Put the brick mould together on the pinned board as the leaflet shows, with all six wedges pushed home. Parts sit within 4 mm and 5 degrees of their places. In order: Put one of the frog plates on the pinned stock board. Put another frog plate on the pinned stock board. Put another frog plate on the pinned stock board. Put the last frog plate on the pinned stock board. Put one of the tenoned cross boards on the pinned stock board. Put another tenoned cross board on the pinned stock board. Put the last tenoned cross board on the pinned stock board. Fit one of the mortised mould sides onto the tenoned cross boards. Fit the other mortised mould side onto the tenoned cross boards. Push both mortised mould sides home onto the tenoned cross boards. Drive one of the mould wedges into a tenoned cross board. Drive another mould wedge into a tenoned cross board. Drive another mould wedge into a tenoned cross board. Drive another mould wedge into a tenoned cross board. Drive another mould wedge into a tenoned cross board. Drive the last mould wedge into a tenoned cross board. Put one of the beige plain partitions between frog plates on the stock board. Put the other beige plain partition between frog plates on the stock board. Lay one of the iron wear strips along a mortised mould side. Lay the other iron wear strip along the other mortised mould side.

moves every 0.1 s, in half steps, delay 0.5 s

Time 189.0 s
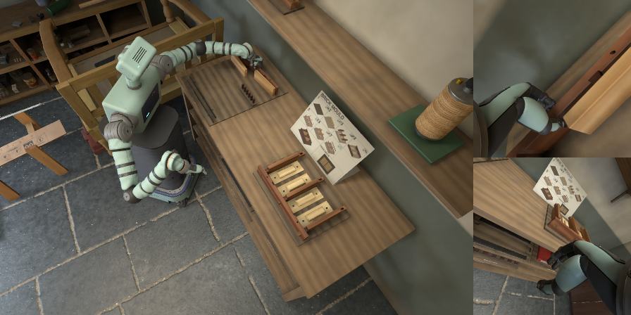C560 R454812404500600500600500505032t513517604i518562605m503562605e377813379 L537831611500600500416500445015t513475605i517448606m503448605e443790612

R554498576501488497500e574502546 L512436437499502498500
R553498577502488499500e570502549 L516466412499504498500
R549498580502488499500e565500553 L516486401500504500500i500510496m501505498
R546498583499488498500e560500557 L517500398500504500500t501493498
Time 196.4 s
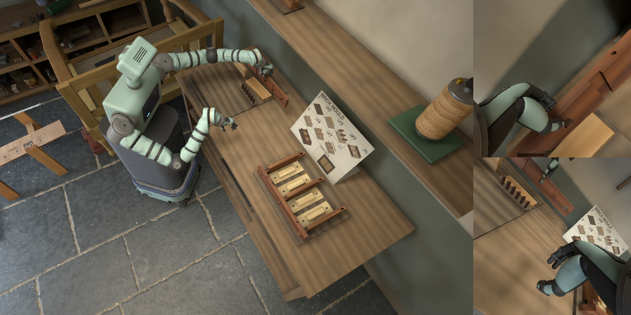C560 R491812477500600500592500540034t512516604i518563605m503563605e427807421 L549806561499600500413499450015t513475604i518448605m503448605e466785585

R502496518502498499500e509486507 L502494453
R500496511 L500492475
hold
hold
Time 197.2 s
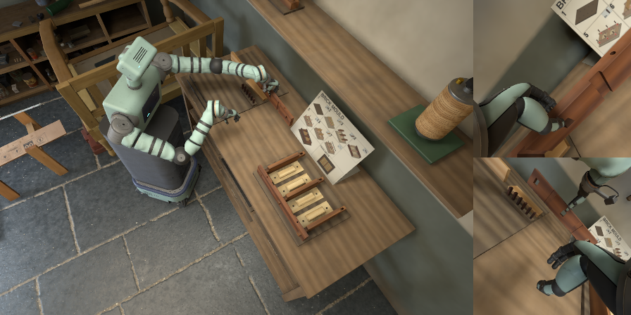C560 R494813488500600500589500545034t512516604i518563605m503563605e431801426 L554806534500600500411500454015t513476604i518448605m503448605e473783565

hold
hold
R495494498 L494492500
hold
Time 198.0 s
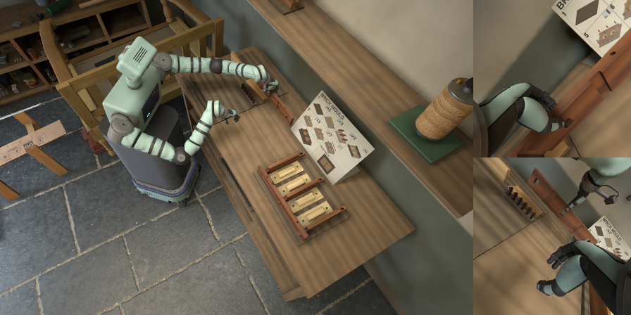C560 R494812487500600500589500545034t512516604i518563605m503562605e431802426 L553806535500600500411500454015t513476604i518448605m503448605e472783565

B510490500
L497494492 B516484500
B522479500
B527474500
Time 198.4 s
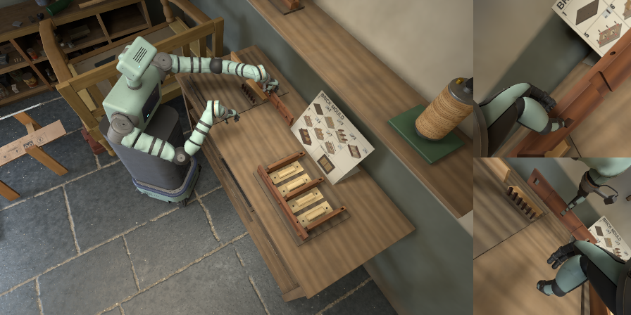C560 R494812487500600500589500545034t512516604i518563605m503563605e431802425 L553806535500600500411500454015t513476604i518448605m503448605e473783565

B531470500
B534466500
B538462500
R495496498 B542458500
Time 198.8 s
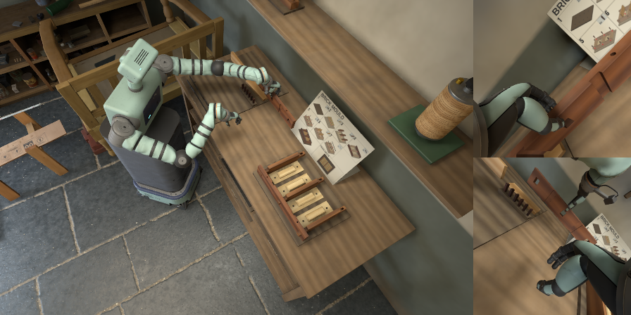C560 R498812479500600500589500545034t512516604i518563605m503562605e435802417 L558806526500600500411500454015t513476604i518448605m503448605e477783556

B545456500
B547454500
B549452500
B550451500
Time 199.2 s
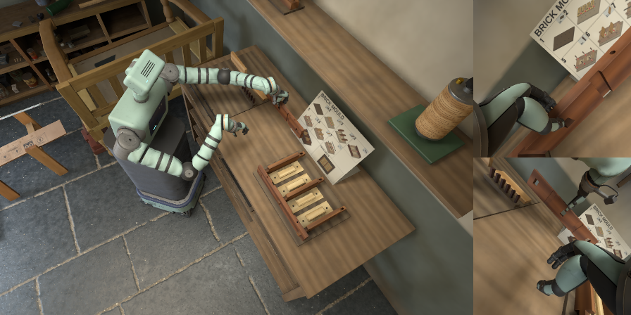C560 R508812461500600500589500545034t512516604i518563605m503563605e446802398 L568806508500600500411500454015t513476604i518448605m503448605e487783538

B550451500
B550451500
B549451500
B548453500
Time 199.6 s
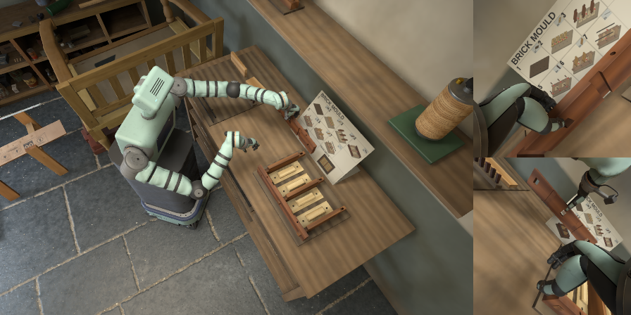C560 R522812435500600500589500545034t512516604i518563605m503562605e459802373 L582806482500600500411500454015t513476604i518448605m503448605e501783512

B546455500
B544457500
B540461500
B537464500
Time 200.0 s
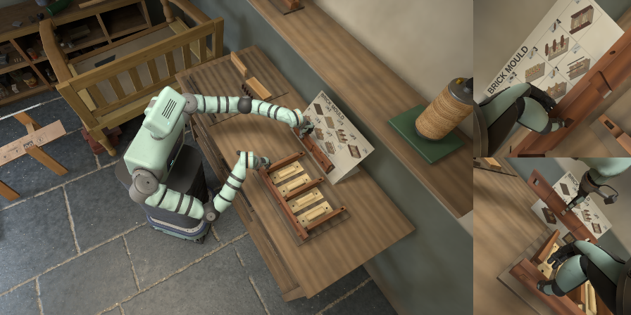C560 R537812408500600500589500545034t512516604i518563605m503562605e474802346 L596806455500600500411500454015t513476604i518448605m503448605e515783485

B533468500
B528472500
Lt502481493m501508496 B523477500
B518482500
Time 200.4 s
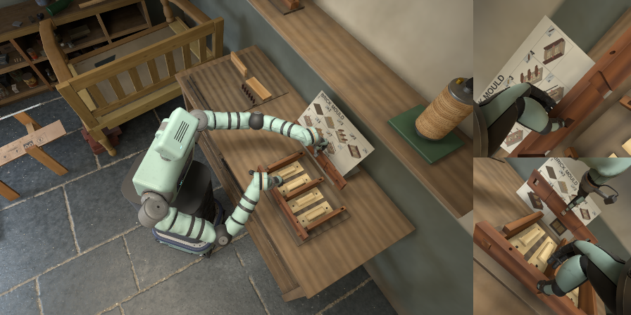C560 R550812383500600500589500545034t512516604i518563605m503562605e487802322 L609806431500600500411500454015t513476604i518448605m503448605e528783462

B513487500
B508493500
hold
hold
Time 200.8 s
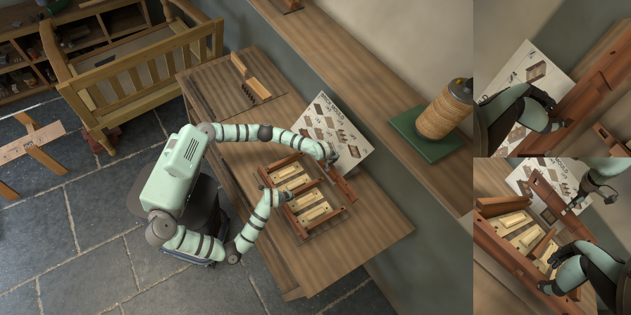C560 R559813367500600500589500545034t512516604i518563605m503563605e496802306 L618806415500600500411500454015t513476604i518448605m503448605e537783446

hold
hold
hold
L500510500
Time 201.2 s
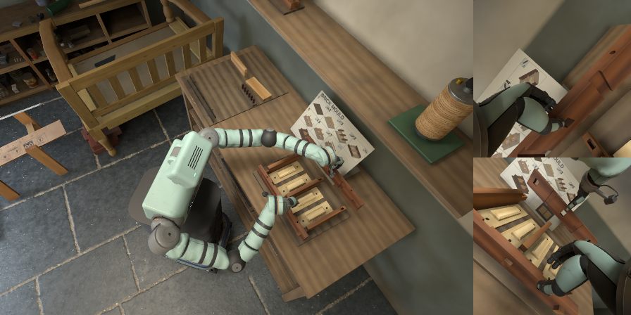C560 R561812363500600500589500545034t512516604i518563605m503562605e498802301 L621806410500600500411500454015t513476604i518449605m504448605e540783441

L501526508
L501528510
L500520506502502499500
L496508501
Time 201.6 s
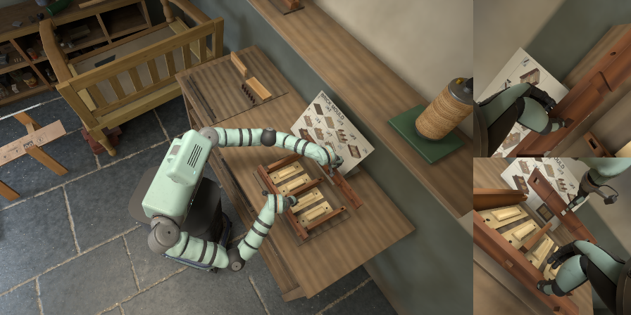C560 R561812363500600500589500545034t512516604i518563605m503563605e498802301 L620806411500600500411500454015t513476604i518449605m504448605e540783441

L496498499
hold
hold
hold
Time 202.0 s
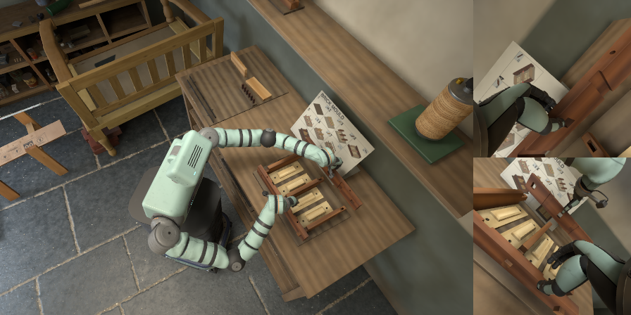C560 R561812363500600500589500545034t512516604i518563605m503563605e498802301 L622813413500600501411500455015t513476604i518449605m504448605e539786442

L495516498497500499500
L493536498
L492540496
L490534495
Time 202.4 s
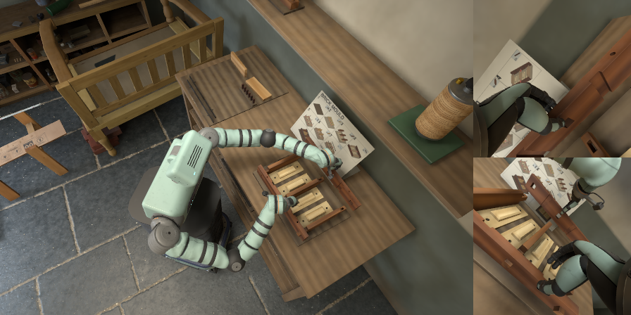C560 R561812363500600500589500545034t512516604i518563605m503563605e498802301 L622814413500600501411500455015t513476604i518449605m504449605e539786442

L488524496499498498500
L488518496
L492512496
L495510498
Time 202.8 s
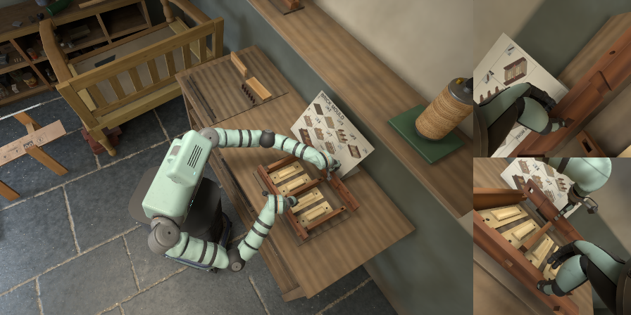C560 R561812363500600500589500545034t512516604i518563605m503562605e498802301 L621821412500600500411500455015t513476604i518449605m504449605e538790443

hold
L496496499
hold
hold
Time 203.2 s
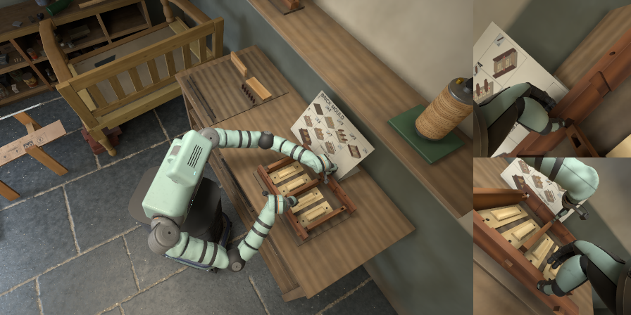C560 R561812363500600500589500545034t512516604i518563605m503562605e498802301 L620827412501600500411501454015t513476604i518449605m504449605e537793443

hold
L493494498
L488494496
L488494496
L488494496
L488494496
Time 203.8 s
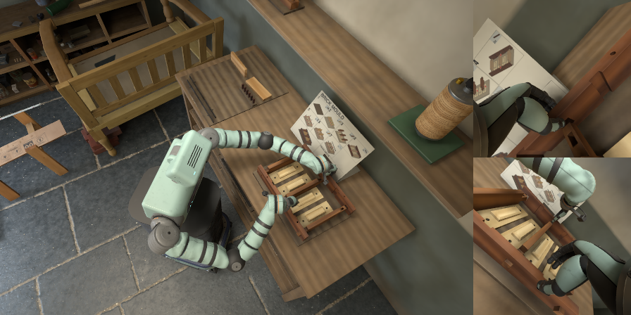C560 R561812363500600500589500545034t512516604i518563605m503562605e498802301 L620828412501600499411501454015t513476604i518449605m504449605e536794443

L487494494
L487494494
L487494494
L490494495
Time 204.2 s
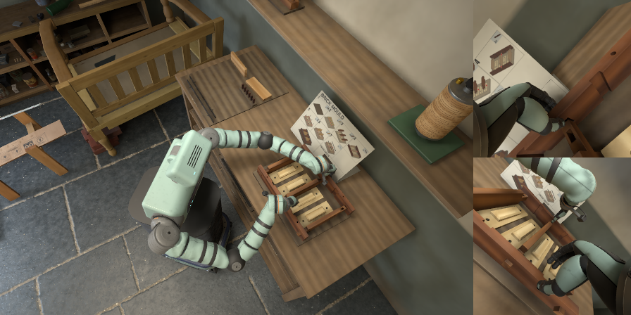C560 R561812363500600500589500545034t512516604i518563605m503562605e498802301 L618828411501600499411501454015t513476604i518449605m504449605e536794444

hold
hold
hold
hold
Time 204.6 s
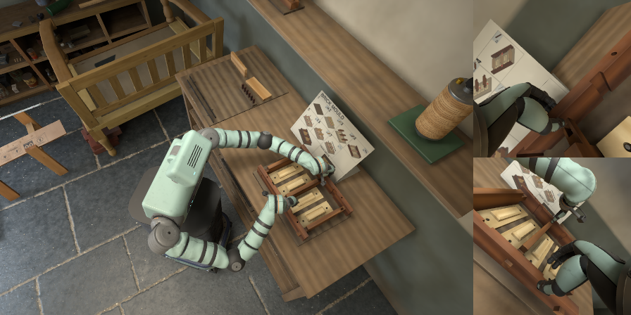C560 R561812363500600500589500545034t512516604i518563605m503563605e498802301 L616828410501600500411501454015t513476604i518449605m504449604e535795445

L497496499t501490498i499506498m500504499
Lt500499500i500501500m500501500
Lt500501500i500499500m500499500
Lt500501500i500498500m500498500
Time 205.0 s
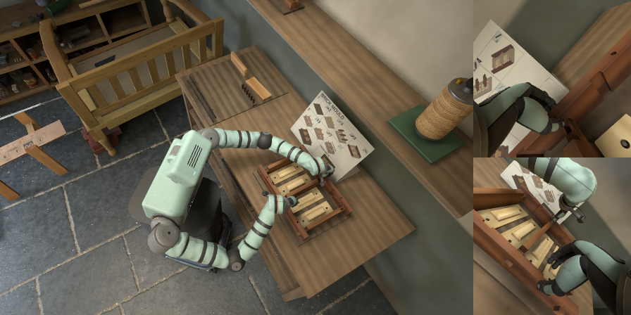C560 R561812363500600500589500545034t512516604i518563605m503563605e498802301 L616828410501600500411501454015t513476604i518449605m504449605e535796445

Lt500502500i500498500m500498500
Lt500502500i500497500m500497500
Lt500507499i500492500m500492500
Lt500506500i500492500m500492500
Lt500504500
